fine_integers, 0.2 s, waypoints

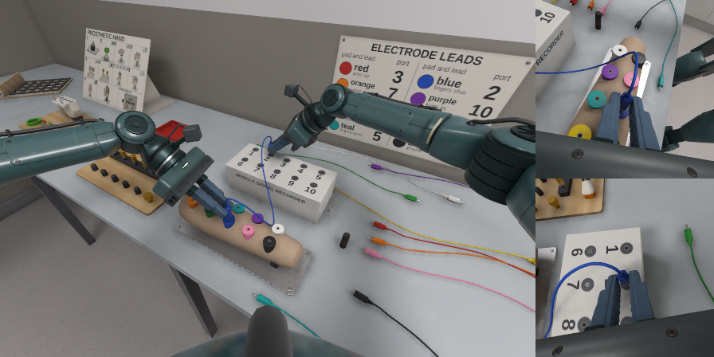R 651 -17 114, 25 64 -72, 93 -36 0, 13. L 426 88 125, -28 -71 -64, -93 36 1, 13. Base. Head 0 42. Camera 112 0 485, 74 0 -67, 0 -100 0
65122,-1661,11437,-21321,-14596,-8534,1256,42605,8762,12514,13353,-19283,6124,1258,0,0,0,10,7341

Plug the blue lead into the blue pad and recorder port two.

65127,-1657,10283,-21349,-14616,-8457,0,42605,8757,11613,13404,-19302,6062,0,1,-1,0,6,7342
